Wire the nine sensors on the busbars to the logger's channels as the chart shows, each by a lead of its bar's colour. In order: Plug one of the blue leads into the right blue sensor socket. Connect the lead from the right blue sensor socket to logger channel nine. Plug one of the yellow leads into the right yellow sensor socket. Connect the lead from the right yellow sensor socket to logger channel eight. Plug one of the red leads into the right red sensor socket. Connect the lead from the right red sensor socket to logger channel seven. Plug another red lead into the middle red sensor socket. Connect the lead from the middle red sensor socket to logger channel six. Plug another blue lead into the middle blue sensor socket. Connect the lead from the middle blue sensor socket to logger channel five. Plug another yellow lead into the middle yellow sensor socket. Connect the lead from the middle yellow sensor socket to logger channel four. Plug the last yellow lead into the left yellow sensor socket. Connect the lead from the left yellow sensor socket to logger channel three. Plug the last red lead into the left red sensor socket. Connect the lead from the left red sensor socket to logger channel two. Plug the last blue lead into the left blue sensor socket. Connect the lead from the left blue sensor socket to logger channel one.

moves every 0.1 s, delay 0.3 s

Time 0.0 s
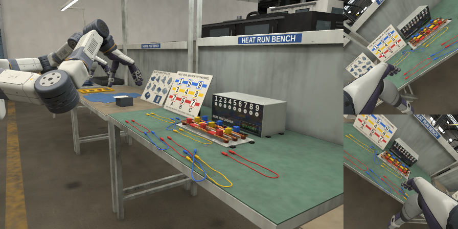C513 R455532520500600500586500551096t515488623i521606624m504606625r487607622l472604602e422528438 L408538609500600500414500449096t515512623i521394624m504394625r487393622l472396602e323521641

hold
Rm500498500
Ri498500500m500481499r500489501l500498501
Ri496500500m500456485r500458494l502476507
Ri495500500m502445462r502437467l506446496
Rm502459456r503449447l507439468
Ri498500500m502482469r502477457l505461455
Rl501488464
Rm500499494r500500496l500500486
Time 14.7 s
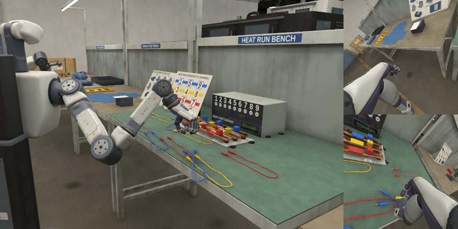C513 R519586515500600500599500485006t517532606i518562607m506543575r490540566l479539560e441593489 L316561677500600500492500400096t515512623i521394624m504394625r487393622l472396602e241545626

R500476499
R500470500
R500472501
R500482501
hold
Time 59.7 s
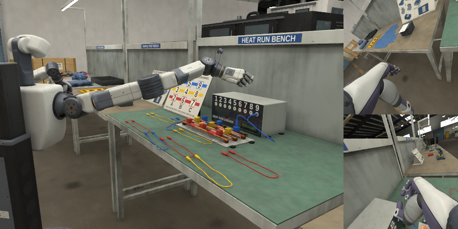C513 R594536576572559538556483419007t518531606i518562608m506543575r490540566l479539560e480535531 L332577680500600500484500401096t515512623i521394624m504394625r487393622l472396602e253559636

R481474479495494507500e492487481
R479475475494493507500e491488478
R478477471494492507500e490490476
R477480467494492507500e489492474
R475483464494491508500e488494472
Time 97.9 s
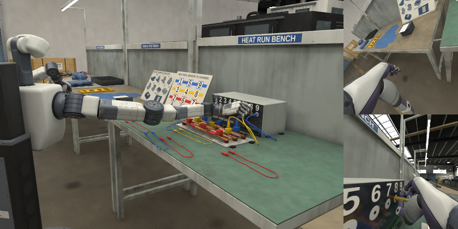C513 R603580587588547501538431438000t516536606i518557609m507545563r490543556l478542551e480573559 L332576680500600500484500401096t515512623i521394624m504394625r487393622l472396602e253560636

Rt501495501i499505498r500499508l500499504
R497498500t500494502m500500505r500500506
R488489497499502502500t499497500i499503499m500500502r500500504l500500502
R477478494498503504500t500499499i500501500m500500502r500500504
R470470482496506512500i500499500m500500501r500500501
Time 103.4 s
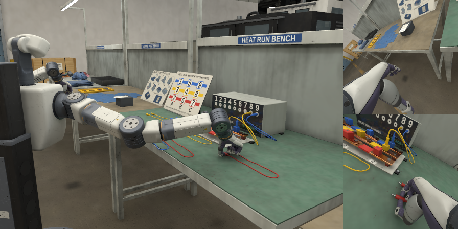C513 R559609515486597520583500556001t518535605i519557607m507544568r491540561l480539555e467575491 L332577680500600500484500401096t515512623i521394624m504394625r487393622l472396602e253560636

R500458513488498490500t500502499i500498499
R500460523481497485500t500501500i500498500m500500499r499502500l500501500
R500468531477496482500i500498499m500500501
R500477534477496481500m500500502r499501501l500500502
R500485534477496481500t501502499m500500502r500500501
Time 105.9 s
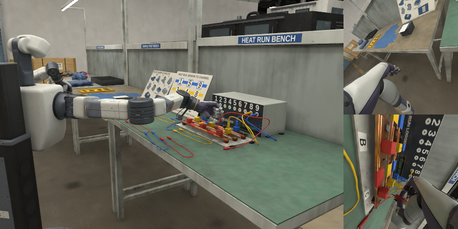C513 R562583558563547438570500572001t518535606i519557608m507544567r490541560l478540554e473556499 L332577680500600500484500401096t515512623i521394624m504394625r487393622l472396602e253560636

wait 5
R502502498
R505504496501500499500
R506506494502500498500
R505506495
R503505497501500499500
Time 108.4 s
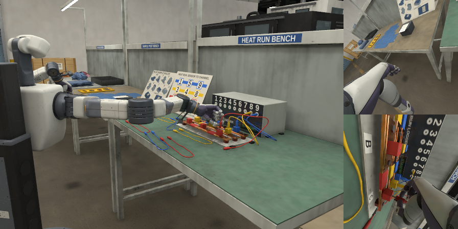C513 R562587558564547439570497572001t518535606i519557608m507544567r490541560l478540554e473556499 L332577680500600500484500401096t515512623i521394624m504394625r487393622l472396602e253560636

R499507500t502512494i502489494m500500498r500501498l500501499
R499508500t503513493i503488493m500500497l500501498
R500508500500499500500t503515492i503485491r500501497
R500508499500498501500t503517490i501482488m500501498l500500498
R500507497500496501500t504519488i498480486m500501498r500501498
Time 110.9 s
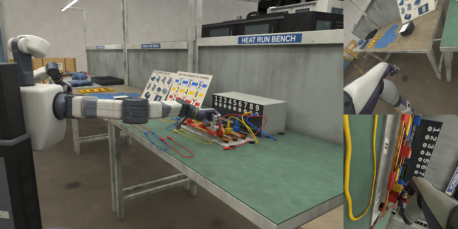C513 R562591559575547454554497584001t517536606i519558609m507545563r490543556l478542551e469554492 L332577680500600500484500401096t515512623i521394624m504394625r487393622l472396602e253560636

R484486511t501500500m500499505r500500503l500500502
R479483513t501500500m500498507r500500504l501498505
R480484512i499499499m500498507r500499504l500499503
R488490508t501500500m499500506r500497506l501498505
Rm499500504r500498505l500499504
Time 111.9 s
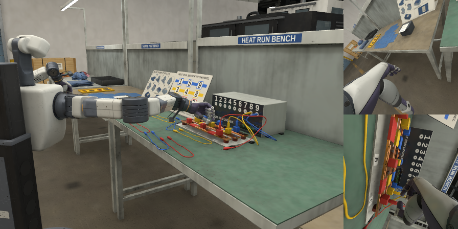C513 R553584564575547454554497584006t517532606i518562608m506543573r490540565l478539559e469553492 L332577680500600500484500401096t515512623i521394624m504394625r487393622l472396602e253560636

R500482500e500485500 L500482500e500483500
R500476499e500480500 L500475500e501478500
R500476499e500480500 L500476500e501478500
R500480500e500481500 L500480500e500480500
R500482500e500481500 L500482500e500481500
R500486500e501481500 L500486500e499483500
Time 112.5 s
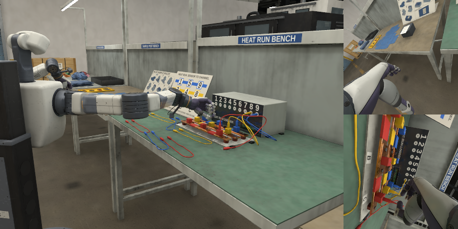C513 R553576564575547454554497584006t517532606i518562608m506543574r490540566l478539559e469546492 L332569680500600500484500401096t515512623i521394624m504394625r487393622l472396602e254552636

R500492500e501488501 L500492500e499488498
Re501494502 Le499498501
hold
hold
hold
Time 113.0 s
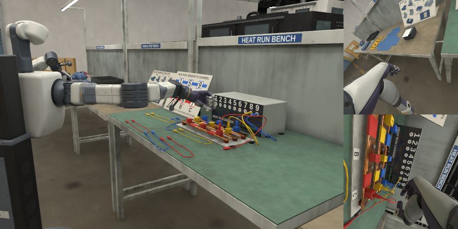C513 R553569564575547454554497584006t517532606i518562608m506543574r490540566l478539559e469539492 L332562680500600500484500401096t515512623i521394624m504394625r487393622l472396602e253545636

R500499498501501500500
R501499491507506499500
R503498484514513498500
R504497479520518498500
R505498477522520498500
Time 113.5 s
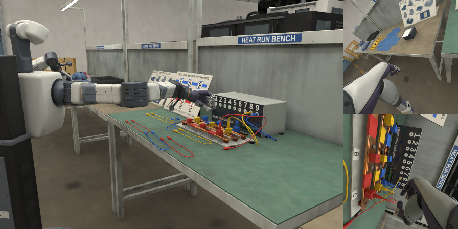C513 R553569564575548453555496583006t517532606i518562608m506543574r490540566l478539559e468539491 L332562680500600500484500401096t515512623i521394624m504394625r487393622l472396602e254545636

R504500478523521497500
R503503480524522497500e500515499
R503504482524522497500e501516501 Le501502501
R503506483524521498500
R503508484523521497500 L500500500
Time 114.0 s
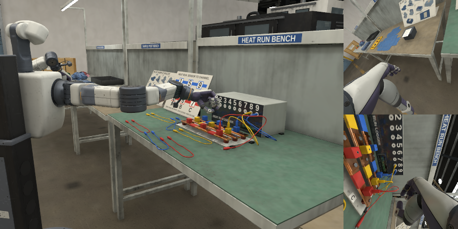C513 R555569553561563451577467554006t517532606i518562608m506543574r490540566l478539559e467545489 L332562680500600500484500401096t515512623i521394624m504394625r487393622l472396602e254546636

R503510484523522497500
R502511486523522498500
R502512487524522498500
R502512488524521497500
R502513489524521497500
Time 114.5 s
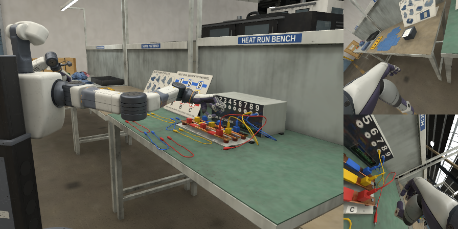C513 R556574544547580462587450503006t517532606i518562608m506543574r490540566l478539559e468551491 L332562680500600500484500401096t515512623i521394624m504394625r487393622l472396602e254546636

R501514489524522498500e501515505
R501515490523522498500e501516506
R501515490523521497500
R501516489523521497500
R501517489524522498500
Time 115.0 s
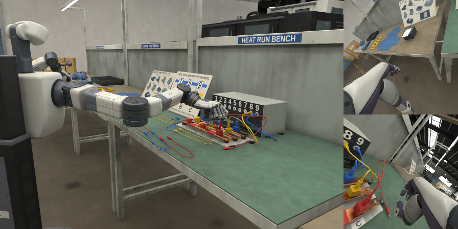C513 R556581539539590483575458450006t517532606i518562608m506543574r490540566l478539559e469558493 L332562680500600500484500401096t515512623i521394624m504394625r487393622l472396602e254546636

R501519489524521498500
R501520490522519498500
R501520491519518498500
R501520494514513499500
R500520497508508499500
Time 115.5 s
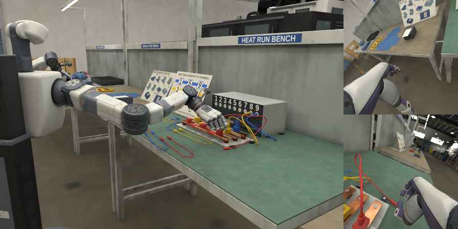C513 R557590535541591506548484414006t517532606i518562608m506543574r490540566l478539559e468565494 L332562680500600500484500401096t515512623i521394624m504394625r487393622l472396602e254546636

R500513498504503500500
R500505499501501500500
hold
hold
hold
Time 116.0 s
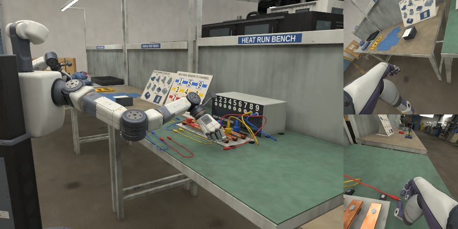C513 R558599533545588516532500405006t517532606i518562608m506543574r490540566l478539559e467569494 L332562680500600500484500401096t515512623i521394624m504394625r487393622l472396602e254546636

R506507498
R512515495e502504505
R513520494
R510520496
R505517498500500500500
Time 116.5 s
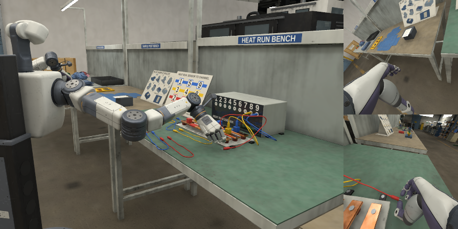C513 R559600532545588515532500405006t517532606i518562608m506543574r490540566l478539559e467569495 L332562680500600500484500401096t515512623i521394624m504394625r487393622l472396602e254546636

R502513500
R500507500
hold
hold
Rt500504501i501495501
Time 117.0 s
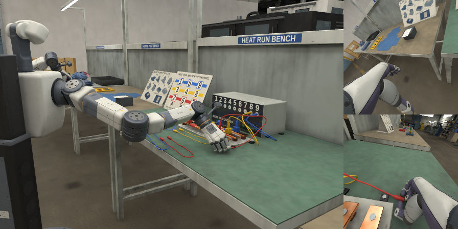C513 R563609531545588515532500405005t517532606i518562608m506543574r490540566l478539559e467570496 L332562680500600500484500401096t515512623i521394624m504394625r487393622l472396602e254546636

hold
hold
Rt500498499i500499499
Rt500501498i500497498m500500499r500500499l501500499
Rt500503498i501495497m500500497r500500497l501500497
Rt500504498
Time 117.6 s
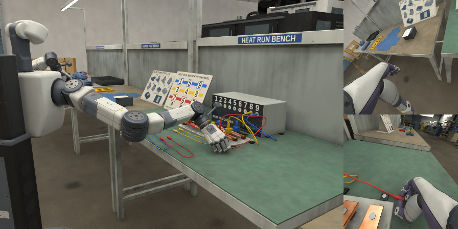C513 R562608531545588515532500405001t518535607i519559609m506543574r490540566l478539559e467570496 L332562680500600500484500401096t515512623i521394624m504394625r487393622l472396602e254546636

Rt500505499m500500497r500500497
Ri500496499m500500497r500500497l501500498
Rm500500497l501501498
Rt500504498i500495498m500500497r500500497l500500498
Rm500500497l500500498
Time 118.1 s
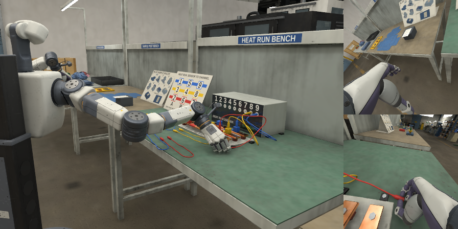C513 R562609531545588515532500405000t518535605i519557607m506543571r490540562l479539556e467570496 L332562680500600500484500401096t515512623i521394624m504394625r487393622l472396602e254546636

R500497500500503501500m500500497r500501497l500500498
R500489500500507501500
R499482501500513500500t500504499i501496499m500501497l500501498
R498483500500519500500t500502499i500498499m500501498r499501499l500501499
R496486499500524500500m500501500r499501500l500501500
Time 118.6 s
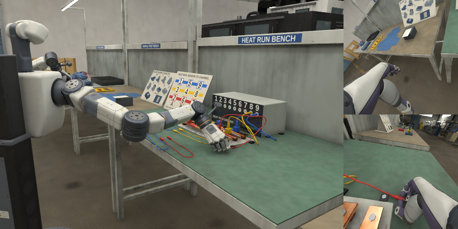C513 R562608531544589514530500404000t518535605i519557607m506543566r491541558l479540553e468570497 L332562680500600500484500401096t515512623i521394624m504394625r487393622l472396602e254546636

R495490499500526500500m500500502l500500501
R494492498499526500500t501503499i501497498
R493494497499526500500t500503499
R492497497500525500500t500502499i500498499
R491499497500525500500t500502500m500500501r500500501l501500501
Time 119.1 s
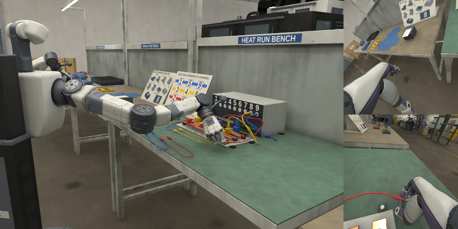C513 R560600530546588495488500401001t518535606i518557608m506544565r490542558l478541553e475564508 L332562680500600500484500401096t515512623i521394624m504394625r487393622l472396602e254546636

R491501496500526501500r500500502
R492503496500526501500m500500502e510476525
R493506497500525500500t501502499l500500501e510472528
R494508498500523500500t501503499i501497499
R496507498500521500500t501504498i501496498m500500499r500500499l500500499
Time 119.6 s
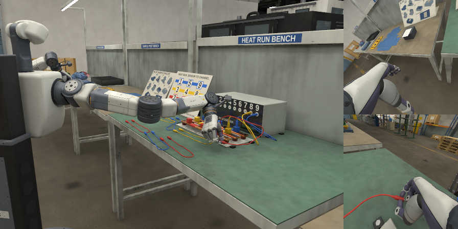C513 R556600527539588474445500417001t517535606i518558608m506544566r490542559l479541554e481556520 L332562680500600500484500401096t515512623i521394624m504394625r487393622l472396602e254546636

R498506498500516500500m500501498r500500498
R498507500501513501500t501505498i501495498m500500497r500501497l500501498
R498509501502511501500m500500497l500501498
R500512502501506500500m500500498
R500515502
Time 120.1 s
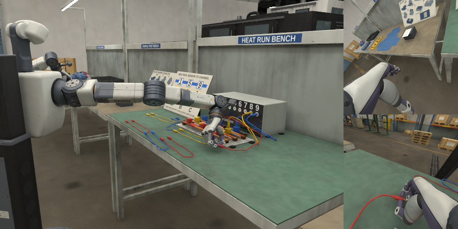C513 R553604525529588462420500439001t518535606i519557608m506545565r490542558l478541553e484545539 L332562680500600500484500401096t515512623i521394624m504394625r487393622l472396602e254546636

R499511500t501503499i500497499
Ri500498499m500500502r500499501l501499501
R500502500t500502499m500500503r500499502l501499502
Rt500503499i500497499
Rt500504498i500497498
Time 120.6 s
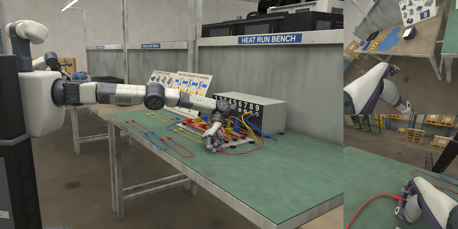C513 R553608526527588461417500444001t518535606i519557608m506545564r490543557l478542551e483550547 L332562680500600500484500401096t515512623i521394624m504394625r487393622l472396602e254546636

Ri500496498m500500499
R501501500t501505498r500501499l500501499
Rm500500498r500501498
hold
hold
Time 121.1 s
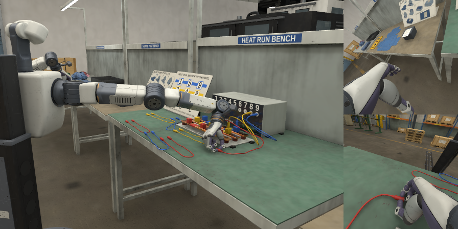C513 R553609526527588461417500444001t518535606i518557608m506544565r490542559l478541553e483551548 L332562680500600500484500401096t515512623i521394624m504394625r487393622l472396602e254546636

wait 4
Rt500503499i500497499m500500499l500500499
Rt500501500i500499500m500500499l500500499
Rt500499500i500501500m500500501l500500501
Rt500497500i499503500m500500501l500500501
Rt500497500
hold
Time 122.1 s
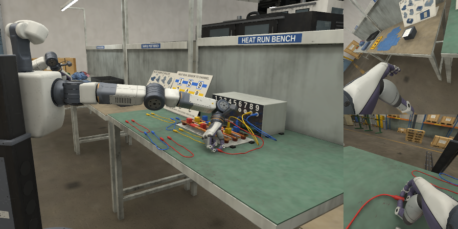C513 R553608526527588461417500444001t518535606i518557608m506544563r490543557l478542551e483551548 L332562680500600500484500401096t515512623i521394624m504394625r487393622l472396602e254546636

R500501500i500502500
hold
Ri500502500
Rt500499500
R500499500
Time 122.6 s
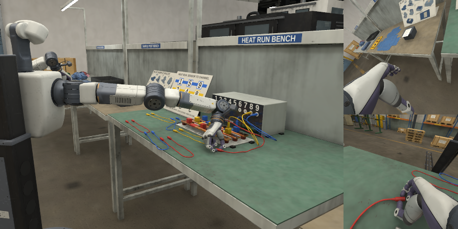C513 R553609526527588461417500444005t518532606i518560607m506544564r490543557l478541552e483551548 L332562680500600500484500401096t515512623i521394624m504394625r487393622l472396602e254546636

R500489500
R500477499e501487486
R500467499t500501500m500500502r500499502l501500501e501486482
R500464499m500499505e502488483
R500466500m500499507r500498506l501498503
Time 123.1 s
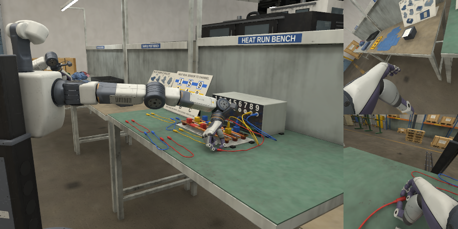C513 R553604526526588461417500444007t518531606i518562607m506544564r490543557l478541552e484547545 L332562680500600500484500401096t515512623i521394624m504394625r487393622l472396602e254546636

R500471500m500500506l500499503
R500483500m500500504r500500504
Rr500500502l500500502
Rm500500502r500500502
R500500500t500500501r500500502l500500502
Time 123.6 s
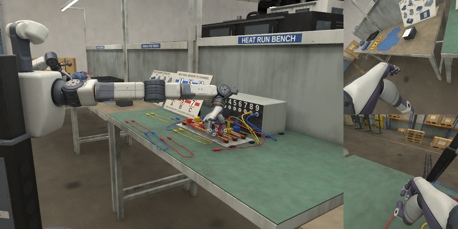C513 R553589526527589462417500444006t518532606i518562607m506544572r490541563l478540556e484543539 L332562680500600500484500401096t515512623i521394624m504394625r487393622l472396602e254546636

Rr500500502
hold
R501501500502497501500
R503505500506492504500l501499501
R504508499510487507500
R504509499512483508500
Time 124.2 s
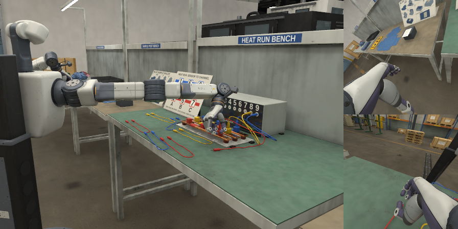C513 R553589526527588461418500443006t518532607i518562607m506543574r490541566l478540558e484543538 L332562680500600500484500401096t515512623i521394624m504394625r487393622l472396602e254546636

R505510499515479510500
R505510499517475511500
R504509500517473511500
R503508500518470510500
R502506501518468510500
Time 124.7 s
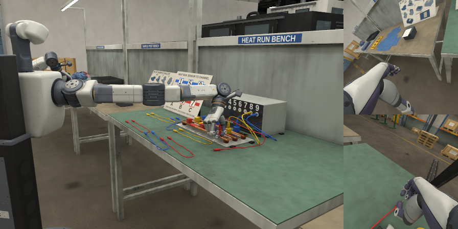C513 R555593526520597488437504423006t518532607i518562607m506543574r490541566l479539559e483547528 L332562680500600500484500401096t515512623i521394624m504394625r487393622l472396602e254546636

R501505500518466510500
R500503501517464509500
R499502500517462507500
R498500500517461506500
R497499498516460504500
